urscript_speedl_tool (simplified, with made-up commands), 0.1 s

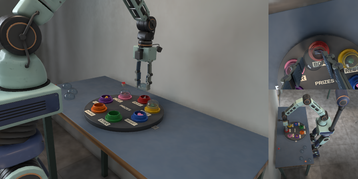R 54 310 971, 0 100 1, 72 1 -69, 49. Base. Camera 412, 1 33 94, 100 -4 0

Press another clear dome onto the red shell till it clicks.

speedl(in_tool([-0.006, 0.048, 0.067, 0.00, 0.00, 0.00]), a=5)
rq_move(181)
set_base([0.000, 0.000, 0.00])
